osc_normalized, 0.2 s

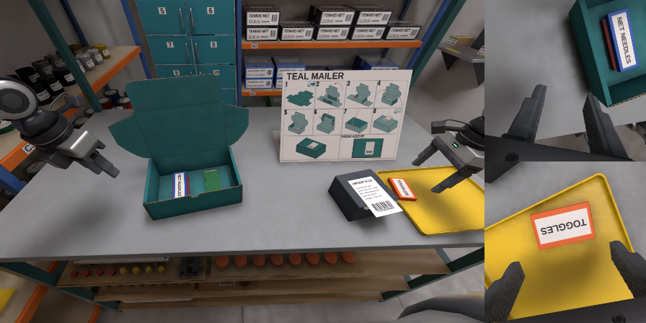R 337 -622 83, 6 16 -98, 93 -36 0, 91. L 502 211 161, 14 -20 -97, -53 -84 9, 40. Base. Head -15 45. Camera 119 -21 500, 68 -18 -71, -26 -97 0

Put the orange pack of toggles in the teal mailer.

[0.003, 0.007, -0.007, 0.007, 0.001, -0.011, -0.83, 0.000, 0.000, 0.000, 0.000, 0.000, 0.000, 0.27, 0.000, 0.000, 0.000, 0.000, 0.000]
